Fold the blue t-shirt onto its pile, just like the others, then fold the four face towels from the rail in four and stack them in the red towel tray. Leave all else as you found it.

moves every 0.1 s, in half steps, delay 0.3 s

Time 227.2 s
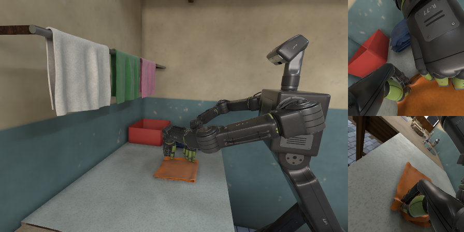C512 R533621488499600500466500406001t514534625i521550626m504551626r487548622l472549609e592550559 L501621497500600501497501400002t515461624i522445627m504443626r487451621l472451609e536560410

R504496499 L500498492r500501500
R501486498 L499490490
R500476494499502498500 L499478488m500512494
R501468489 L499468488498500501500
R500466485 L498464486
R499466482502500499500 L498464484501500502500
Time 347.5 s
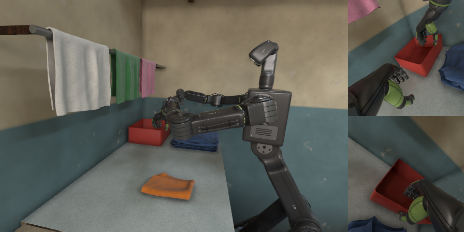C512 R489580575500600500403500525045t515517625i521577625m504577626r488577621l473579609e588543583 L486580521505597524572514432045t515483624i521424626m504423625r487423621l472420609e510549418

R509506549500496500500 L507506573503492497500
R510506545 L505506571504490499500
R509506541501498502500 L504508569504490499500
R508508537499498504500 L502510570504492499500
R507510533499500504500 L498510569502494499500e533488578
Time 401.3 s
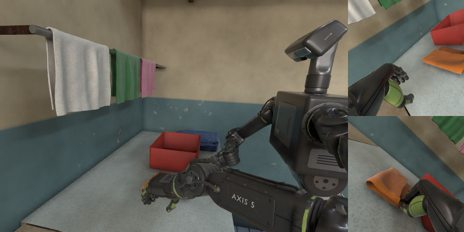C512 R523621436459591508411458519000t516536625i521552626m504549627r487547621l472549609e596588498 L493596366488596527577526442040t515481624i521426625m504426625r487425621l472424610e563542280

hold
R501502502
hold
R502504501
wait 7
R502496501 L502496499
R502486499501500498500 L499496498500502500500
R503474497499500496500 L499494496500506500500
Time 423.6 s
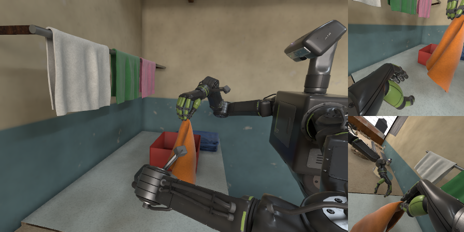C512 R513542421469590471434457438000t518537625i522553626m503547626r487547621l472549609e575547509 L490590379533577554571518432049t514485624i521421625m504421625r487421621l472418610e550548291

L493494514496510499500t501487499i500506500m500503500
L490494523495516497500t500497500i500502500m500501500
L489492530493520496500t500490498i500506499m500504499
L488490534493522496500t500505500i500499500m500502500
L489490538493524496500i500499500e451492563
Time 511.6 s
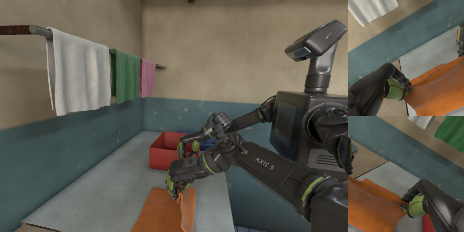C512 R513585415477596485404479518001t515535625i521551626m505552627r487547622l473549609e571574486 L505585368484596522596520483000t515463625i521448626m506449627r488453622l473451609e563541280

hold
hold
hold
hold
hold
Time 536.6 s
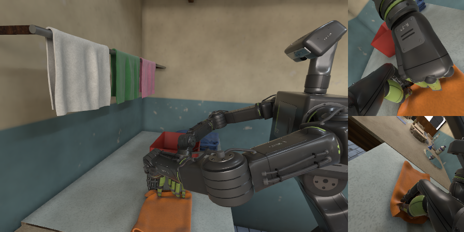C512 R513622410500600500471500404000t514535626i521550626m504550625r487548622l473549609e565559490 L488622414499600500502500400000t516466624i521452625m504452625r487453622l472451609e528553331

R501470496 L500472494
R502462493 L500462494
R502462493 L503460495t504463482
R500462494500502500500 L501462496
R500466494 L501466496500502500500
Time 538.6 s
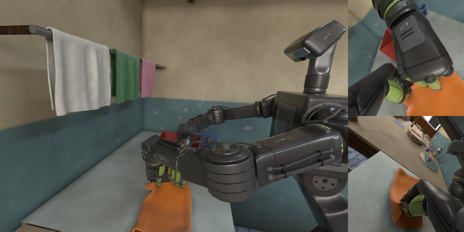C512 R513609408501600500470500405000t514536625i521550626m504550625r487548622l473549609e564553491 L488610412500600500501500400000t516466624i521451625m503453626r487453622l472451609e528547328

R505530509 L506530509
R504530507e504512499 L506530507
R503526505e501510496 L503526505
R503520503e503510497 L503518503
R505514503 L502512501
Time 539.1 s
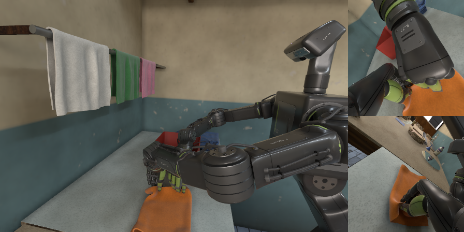C512 R513617410501600500470500405000t514536625i521550626m504550625r487548622l473549609e565557491 L488617414499600500502500400000t516466624i521451625m503453626r487453622l472451609e528550330

L502506501
hold
hold
R501500504500498500500 L503500503t504465483i497521489m503510494r500499500
R502500506t504529487i498488495m501498497r500505500l498506501 L502500506t502474490i498511495m502502497r500494500l499494501
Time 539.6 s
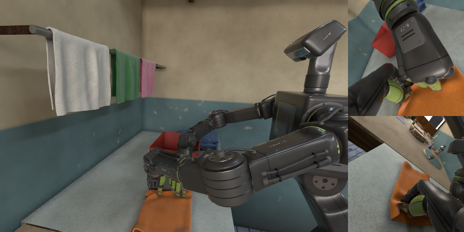C512 R513621410501600500470500405000t514536625i522550626m504550625r487548622l473549609e565559491 L488621414499600500502500400000t516466624i521451625m503453626r487453622l472451609e528552331

R503498505t502506496i499506499m500511500r500513500l498513501 L502500506t500496498i500493500m501488500r499485501l498487501
R504498507t501488499i500519500m500519501r499521500l500521500 L502500506t499511500i500481500m501482500r499478500l499481500
R504498507t501484499i500519499m500515500r500516500l500515500 L502498506t500514500i501481500m501480500r500485500l501481499
R503498505t501483501i500518499m500513500r501509499 L502498508t500516501i501481499m501485500r501492499l502488499
R503498505t500493501i500512499m500508500r501505499l501506499 Lt500511501i500492500m501493500r501495499l501494499
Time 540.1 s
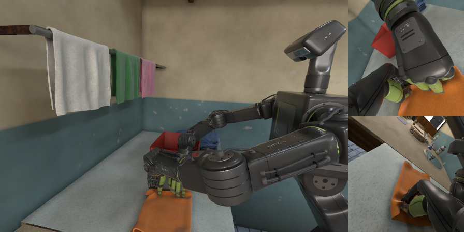C512 R513621411501600500471500404008t515536623i521557625m504561625r487560622l471562610e566559491 L488621415499600500502500400008t515466623i521444625m503442625r486439622l471439610e528552332

R505498505t500498500m500506500r500503500 L503498505i500499500
R505498505t500501500i500499501m500502500 L503498505r500497500l500499500
R503498505i500496501l500501500 L503498505
R503498505t500507499i500500501r500499500l500499500 L502498506t500499500
R503498505t501514497i500498499m500497499 L502498506t500498500
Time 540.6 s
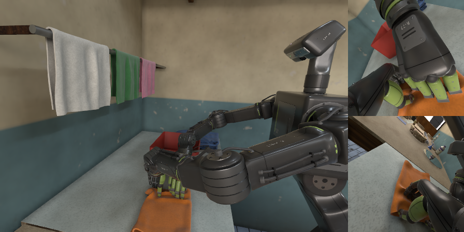C512 R514621413501600500471500404038t515522624i521576625m504574625r487572622l473574609e567559493 L488621417499600500502500400039t515483625i521428625m504428625r487428621l472426609e528553333

R503498505t501518496i500495499m500495499 L502498506t500497499
R503498505t501511497i500495499r500499500l500499500 L502498506t500496499
R503498503t500503500i500498500r500498500l500498500 L503498503t500496500
Rt500497501r500497500l500497500
Rt499495502i500501500m500499501r500497500l500497500 Lt500497500
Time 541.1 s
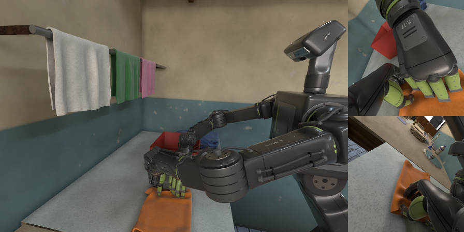C512 R514621414501600500471500404017t516538621i521570625m504570624r487571622l473573609e567559494 L488621418499600500502500400037t515481624i521429625m504428625r487428621l472426609e527553335

Rt499495502i500502500
Rt499496502m500500501 Lt500497500
Rt500496501r500499500l500499500
R502492501i500501501 L502492501t501498500
R502482501l500499500 L503482503
R502470501 L503468503
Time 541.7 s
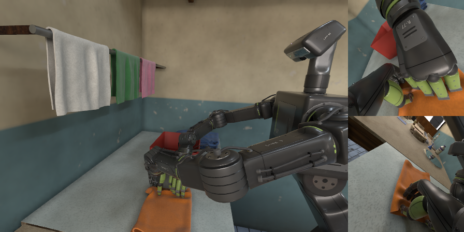C512 R514621414501600500471500404023t515532624i521572625m504569625r487567622l473569609e567559494 L488621418499600500502500400034t515478624i521429625m504428625r487428621l472426609e527553335

R504460501t500492501i500499500m500502500r500505500l500505500 L503458503t500501500
R504458501 L501458502
R505460497i500499500 L498460499498502499500e495476503
R506464490r500502500 L494462491
R507466481 L488464485500504500500
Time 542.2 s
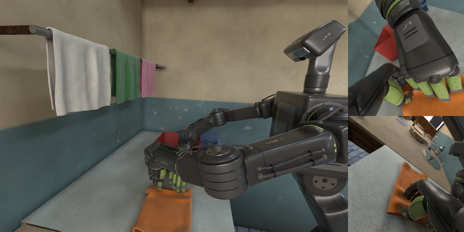C512 R514614414500600500471500404030t515527624i521572626m504570625r487569622l473571609e567555496 L488614419499600500502500400033t515477624i521429625m504428625r487428621l472426609e527549334

R510470468501498502500e486480487 L481470474502504499500
R512472460 L474472464502504499500
R515478455 L468476459500504500500
R515482455 L468482459
R512488461 L474488466500502500500
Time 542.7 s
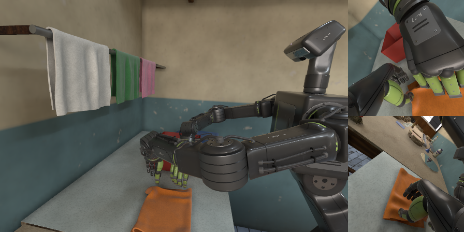C512 R516606409500600500471500404034t515523625i521572626m504571625r487572622l473574609e564550493 L484606415500600500499500400034t515477624i521429625m504428625r487428621l472426609e526545331

R509492471 L480492472
R508494483 L489496482
hold
hold
R502498501 L503496503
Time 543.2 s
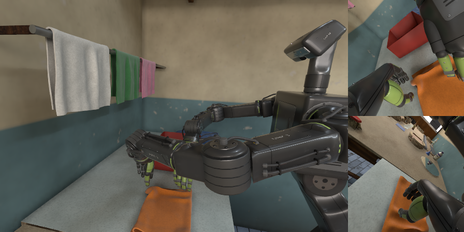C512 R519602399500600500472500404034t515523625i521572626m504571625r487572622l473574609e561549488 L476602405500600500497500400034t515477624i521429625m504428625r487428621l472426609e527545330

hold
hold
R501500496t500498500i500501500m500501500r500501500l500501500 L497500495
R499504490 L491504488500502500500
R498510484 L485508481
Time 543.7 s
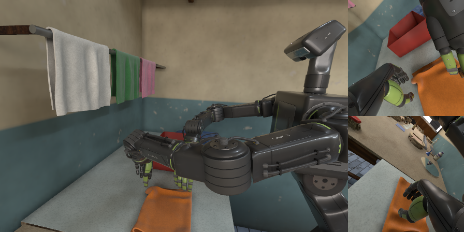C512 R519602399500600500472500404034t515523625i521572626m504571625r487572622l473574609e561549488 L476602405500600500497500400034t515477624i521429625m504428625r487428621l472426609e527545330

R495512481498498501500 L481512476
R494514479 L479518475
R494516479500498500500 L482522478
R498518484 L485524483
R499520490500498500500 L491526488498502501500
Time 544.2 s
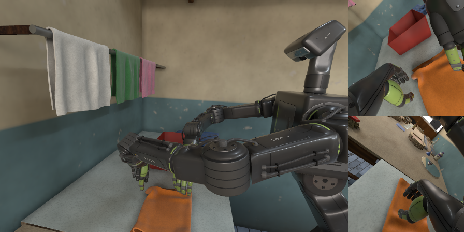C512 R517605394500600500472500404036t515521625i521573626m504572625r487573622l473574609e559551483 L472605400500600500496500400034t515477624i521429625m504428625r487428621l472426609e527547331

R501522496 L498528494e497508521
R504522499 L502528499500500500500
R503520503 L502528499
R502518501 L504530501
R502514501 L504524501
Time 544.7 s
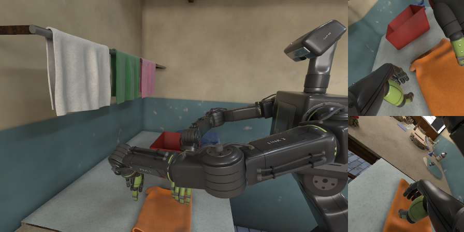C512 R516611391500600500474500403036t515521625i521573626m504572625r487573622l473574609e559555479 L468613396500600499495499400034t515477624i521429625m504428625r487428621l472426609e527550335

R502508501 L502516501
R502502501 L502508501
hold
hold
R502498501
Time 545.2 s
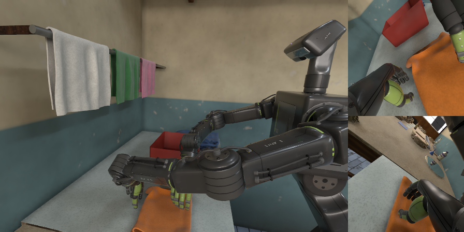C512 R516615391500600500474500403036t515521625i521573626m504572625r487573622l473574609e560557479 L468620396501600500495500400034t515477624i521429625m504428625r487428621l472426609e527554338

L504496501
L506496500
L508496500
R504500501 L510496499
R504502501e498496499 L512498499
R502504501 L514498498
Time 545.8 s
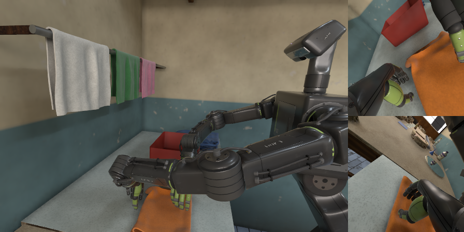C512 R516615391500600500474500403036t515521625i521573626m504572625r487573622l473574609e560557479 L469620396501600500496500400034t515477624i521429625m504428625r487428621l472426609e527553337

R502502501 L516496500
R502504501 L516496500
R502504501 L518498499
R502502501501500502500 L516498500
R504502501 L514496498
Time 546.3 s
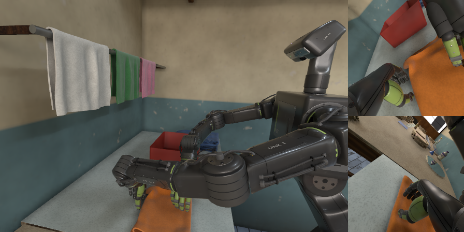C512 R516617391500600500474500403036t515521625i521573626m504572625r487573622l473574609e559557479 L472620395500600500496500400034t515477624i521429625m504428625r487428621l472426609e528554332

R504502501 L512496499501500502500
L510498499
R502500501 L508498500
hold
R502498501
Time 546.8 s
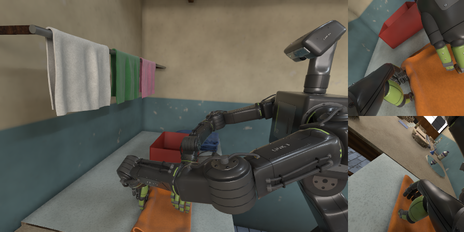C512 R516618391500600500474500403036t515521625i521573626m504572625r487573622l473574609e560557479 L475620395500600500496500400034t515477624i521429625m504428625r487428621l472426609e529554328

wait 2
R504500501 L506498500
R504502501500498500500 L509498502
R506504500 L508498500
R506502500 L508498500
hold
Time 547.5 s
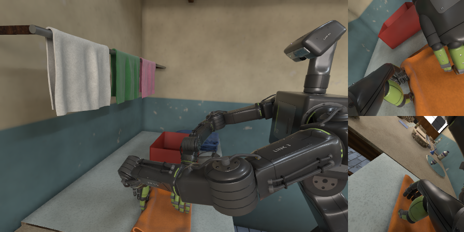C512 R517619391500600500474500403036t515521625i521573626m504572625r487573622l473574609e560558479 L475620395500600500496500400034t515477624i521429625m504428625r487428621l472426609e529554327

L504498501
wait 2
R503506503 L502502501499500498500
R503510503 L502504499
R502506501498502499500 L504502501
hold
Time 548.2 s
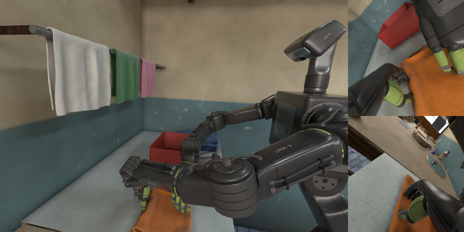C512 R517620391500600500475500403036t515521625i521573626m504572625r487573622l473574609e560558479 L476621395500600500496500400034t515477624i521429625m504428625r487428621l472426609e529554327

R502500501500500500500
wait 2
Rt501501500 L502500501
R502500501 L502502501
R502502501t501501499 L502504501
R504504501 L502504501
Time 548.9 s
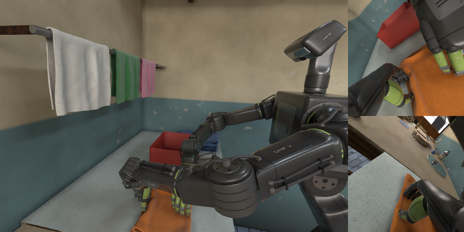C512 R517621391500600499474500403036t515521625i521572625m504572625r487573622l473574609e560559478 L476621395501600500496500400034t515477624i521429625m504428625r487428621l472426609e530554327

Ri501500500 L502504501
R502502501t501500500 L502506501
Lt499501500
R502504501 L504504499
Rm500501500
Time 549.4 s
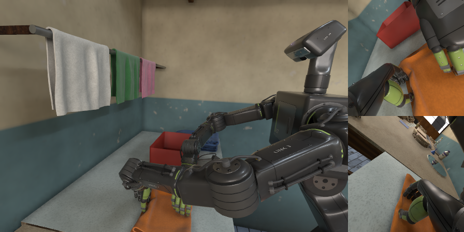C512 R517621391500600499474500403035t515522624i521572625m504572625r487573622l473574609e560560478 L476622395501600500496500400034t515478624i521429625m504428625r487428621l472426609e530555328

Rt501500501i500501500
hold
Li500499500
hold
Rt501499500i499501500 Lt500500501
hold
Rt500505500i500496500m500496500r500495500l500495500 Lt500496500i500504500m500505500r500505500l500505500
R502504501 Lt500494500
Ri500496500m500496500r500495500l500495500 Li500504500m500505500r500505500l500505500
Rt501506500i500495500m500496500r500494500l500495500 Lt500494500i500505500m500505500r500505500l500505500
Rt501506500m500496500l500495500 Lt500493499m500505500r500505500l500505500
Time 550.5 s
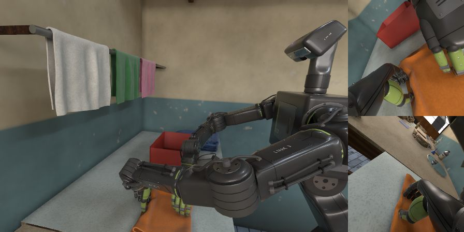C512 R517621391500600499474499403033t514523625i521571625m504571625r487570622l473572609e560560478 L476622395500600500496500400031t515477625i521430625m504431625r487431621l472429609e530555328

Rt501506499i500495500m500495500r500494500l500495500 Lt501494500i500505500m500505500r500505500l500505500
Rt500507499i500495500m500495500r500494500l500495500 L504506501t501494500i500506500m500505500r500505500l500505500
Ri500494500m500495500r500494500l500495500 Lt500494500i500506500m500505500r500505500l500505500
Rt500505500i500494500m500495500r500494500l500496500 Lt500493500i500507500m500505500r500505500l501505500
R503506503t501505500i500493500m500495500r500494500l500495500 Lt500492499i500507499m500505500r500505500l501505500
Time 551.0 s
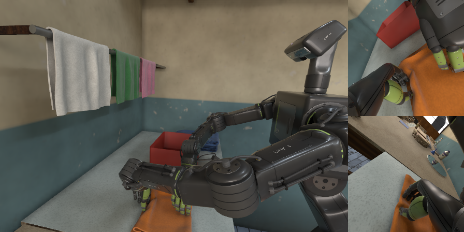C512 R517621391500600499474499403022t515528625i521566626m504565625r487562622l473564609e560560478 L476622395501600500496500400019t515471625i521435626m504438625r487438622l472436609e530555328

Rt501506500i500492499m500494500r500494500l500496500 Lt500492499i500508499m500505500r500505500l500505500
Rt501508500i500496499m500494500r500494500l500495500 Lt500492499i500508499m500505500r500505500l500505500
R505506503t500504499m500494499r500494499l500495500 L502504499m500505500r500505500l500505500
Rm500493499l500495500 Lt500493499i500501499m500506499r500505500l500505500
Rm500494499l500495500 Lt500492499i500501499r500505500l500504500
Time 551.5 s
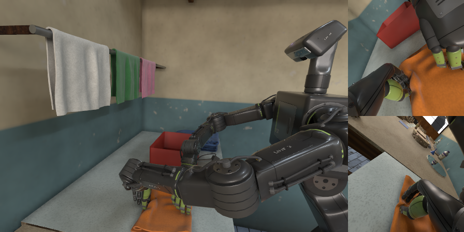C512 R517621391500600499474499403014t515531625i521561627m504559626r487552622l473557609e560560478 L476622395501600500496500400004t515463625i521442626m504446626r487446622l472444609e530555328

Rt501502499m500494500 L504506499t500492497i499507498m500501499
R503504503m500494499r500499500 Lt502479491i499515495m500503497
Rt501504499i500497499m500496499r500501500 Lt504467482i498522491m501507495
Rt502517495i500491497m500497497l500501500 Lt505463480i498523490m501508496
Rt504529489i499485494m501494496 Lt504465480
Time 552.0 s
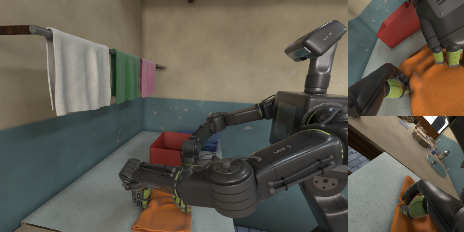C512 R517621391500600499474499403009t514531625i521560626m504551626r487548621l473549609e560560478 L476622395501600500496500400000t515459625i521444626m504452624r487453622l472451609e530555328

Rt505538482i499480492m501491495 Lt504467481
Rt505534483
hold
Rt504533483i496482492m500488494r500499500l500499500
L502504499
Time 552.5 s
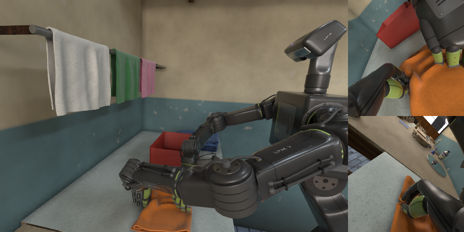C512 R517621391500600499474499403000t515539623i523556625m504552626r487549621l473550609e560560478 L476622395501600500496500400000t515456624i523445626m506454624r487454622l472451609e530555328

R505498503m502488494 L502498499
R503490503i502480491r500499500l500499500 L502490499
R503480503i503480492 L502480499
R502472501 L502468501
R504466501t501531483i493482492m499488494 L502460501
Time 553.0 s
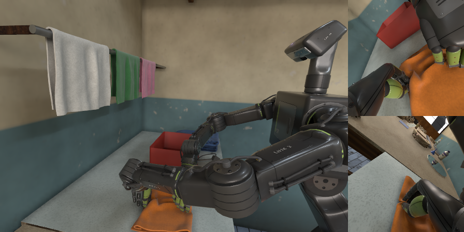C512 R517621391500600499474499403000t514541623i517557625m503552626r487548621l473550609e560559479 L476622395501600500495500400000t515455624i523444626m506454624r487454622l472451609e530555328

R504464501t501532483i490484493m499488494 L502460501
R502464501t501532483i491483492 L502462501
R502468501t503532483i495480491m503490495 L502466501
R502476501m503489495 L502474501
R502482499i500478490 L502482501
